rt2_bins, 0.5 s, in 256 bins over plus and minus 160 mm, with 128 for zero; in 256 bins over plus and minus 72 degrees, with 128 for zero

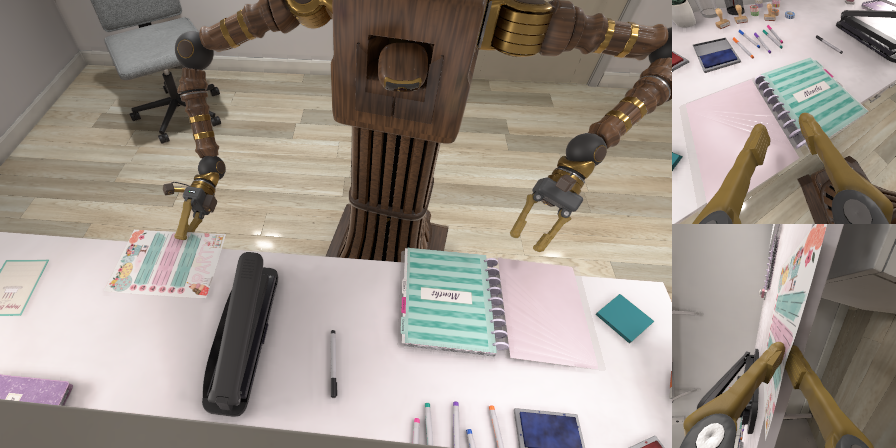R 516 -428 2, 98 9 -19, -19 -1 -98, 1. L 378 352 126, 74 -32 -59, -18 -94 27, 38. Camera 1020 149 851, -60 -21 -78, -31 95 -2

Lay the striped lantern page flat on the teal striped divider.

0 131 129 166 128 128 129 254 128 128 128 128 128 128 173
